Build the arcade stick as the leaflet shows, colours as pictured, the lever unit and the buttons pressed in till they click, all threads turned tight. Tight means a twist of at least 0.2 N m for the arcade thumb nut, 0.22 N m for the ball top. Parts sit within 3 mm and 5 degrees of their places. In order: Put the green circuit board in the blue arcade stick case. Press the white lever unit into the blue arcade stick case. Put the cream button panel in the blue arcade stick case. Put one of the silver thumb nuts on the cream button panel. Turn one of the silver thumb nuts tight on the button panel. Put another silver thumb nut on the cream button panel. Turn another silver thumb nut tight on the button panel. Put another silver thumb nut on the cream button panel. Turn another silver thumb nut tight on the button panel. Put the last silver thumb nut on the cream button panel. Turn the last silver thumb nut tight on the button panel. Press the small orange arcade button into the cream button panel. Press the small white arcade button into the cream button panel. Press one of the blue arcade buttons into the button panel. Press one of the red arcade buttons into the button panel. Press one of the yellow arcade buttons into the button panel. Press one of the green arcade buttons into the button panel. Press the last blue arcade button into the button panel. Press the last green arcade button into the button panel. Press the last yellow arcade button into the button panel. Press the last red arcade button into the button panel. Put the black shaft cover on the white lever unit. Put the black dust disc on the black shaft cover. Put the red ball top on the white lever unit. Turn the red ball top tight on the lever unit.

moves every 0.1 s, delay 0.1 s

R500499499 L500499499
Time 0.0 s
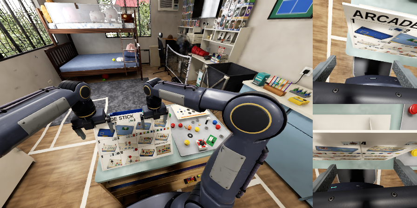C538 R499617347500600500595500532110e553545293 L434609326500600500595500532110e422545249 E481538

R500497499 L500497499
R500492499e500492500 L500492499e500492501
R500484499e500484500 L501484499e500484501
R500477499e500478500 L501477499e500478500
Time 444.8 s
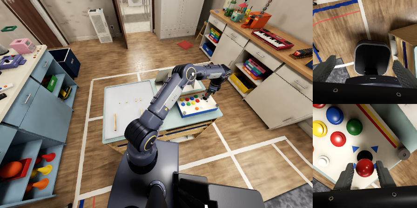C557 R602671379500600500543500590043e534590347 L385603212500600500512500599110e449538168 E417557

R500502499500500500460
R500502499
R500501499
R500502500500500500490
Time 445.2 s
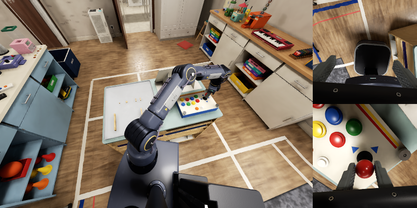C557 R602671379500600500544500590033e534591347 L385603212500600500512500599110e449538168 E417557

R500502499501500500490
R500502499501501500490
R500502499500508500500
R500502499500517500500
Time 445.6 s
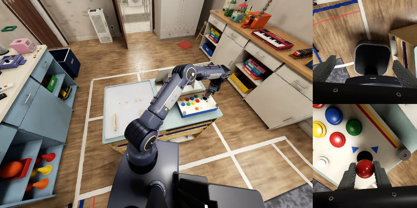C557 R602672379500600500544500590033e534591347 L385603212500600500512500599110e449538168 E417557

R500502499500533500500
R500502500500547500500
R500502500500555500500
R500502500500556500500
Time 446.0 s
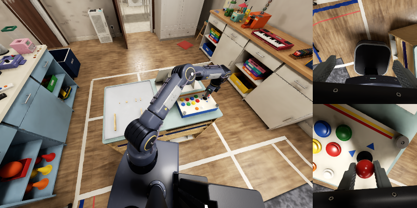C557 R602672379500600500577500564033e534591348 L385603212500600500512500599110e449538168 E417557

R500502499500557500500e496508506
R500502499500556500500
R500502500500555500500
R500502499500556500500
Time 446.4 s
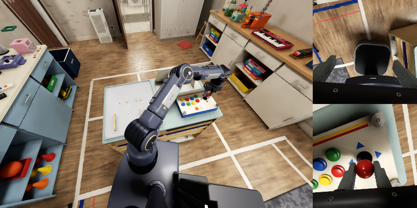C557 R602671379500600500599500490033e532593350 L385603212500600500512500599110e449538168 E417557

R500502499500556500500
R500502499501557500500
R500502499501556500500
R500502499500556501500
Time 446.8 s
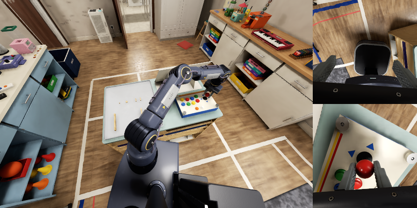C557 R602671379501600500563500422033e531595351 L385603212500600500512500599110e449538168 E417557

R500502499501556501500e498508504
R500502499501556500500
R500502499501557500500
R500502499501557500500
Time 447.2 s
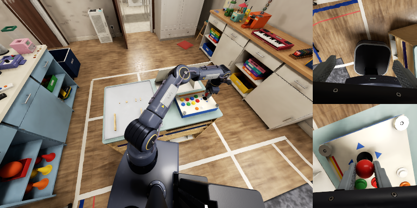C557 R602672379500600500489500401033e530597352 L385603212500600500512500599110e449538168 E417557

R500502499501555500500
R500502499501555500500
R500502499501545500500
R500502499500535500500
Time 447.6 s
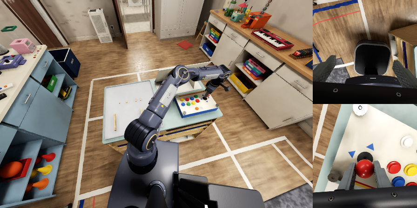C557 R602672379500600500422500438033e530599353 L385603212500600500512500599110e449538168 E417557

R500502499500529500500
R500502499500527500500e498505502
R500502499500518500500
hold
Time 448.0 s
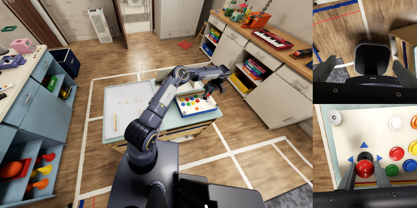C557 R602672379500600500403500477033e530600354 L385603212500600500512500599110e449538168 E417557

hold
R500501499500502500514
R500500499
hold
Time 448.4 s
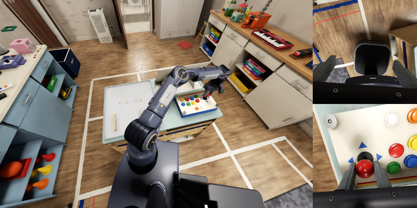C557 R602672379500600500401500483033e530600354 L385603212500600500512500599110e449538168 E417557

hold
hold
hold
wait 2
R499493499
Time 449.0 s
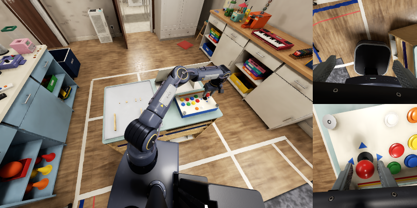C557 R602672379500600500401500484047e529600354 L385603212500600500512500599110e449538168 E417557

R499485499
R499472499
R498460498
R493453493
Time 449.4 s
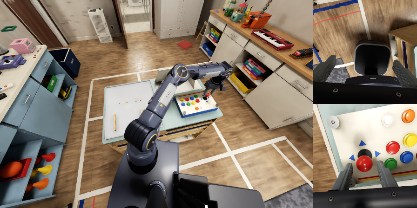C557 R602664379500600500401500484047e529597353 L385603212500600500512500599110e449538168 E417557

R487452488
R482456485e477471500
R480463484
R483474486
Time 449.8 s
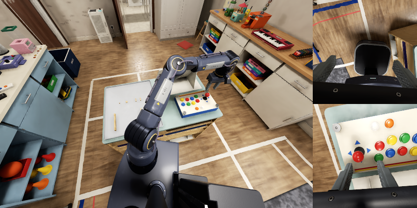C557 R596645374500600500401500484047e523585352 L385603212500600500512500599110e449538168 E417557

R489484491
R495492495
hold
R500499499
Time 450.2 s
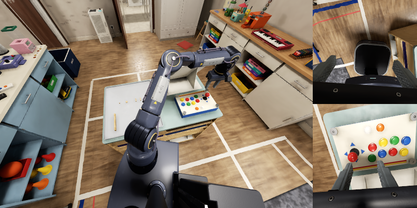C557 R592639371500600500401500484047e517578352 L385603212500600500512500599110e449538168 E417557

hold
hold
hold
hold
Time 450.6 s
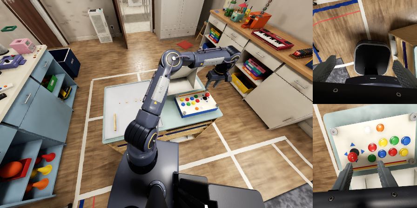C557 R592639371500600500401500484047e517578352 L385603212500600500512500599110e449538168 E417557

hold
hold
hold
hold
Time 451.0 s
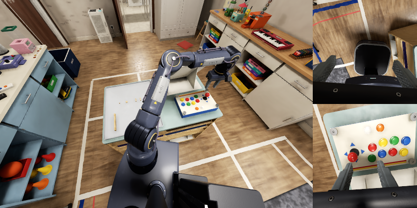C557 R592639371500600500401500484047e517578352 L385603212500600500512500599110e449538168 E417557

done
